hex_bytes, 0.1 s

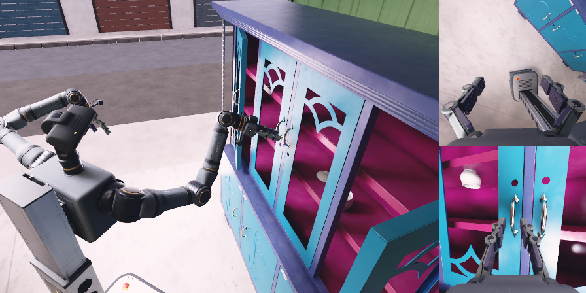R 236 604 977, 94 34 0, 0 0 100, 30. L -609 726 1196, 30 95 12, 82 -19 -54, 106. Camera 1835, 0 56 83, 100 0 0

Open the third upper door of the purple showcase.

800802873800800800B73800800800800800800000
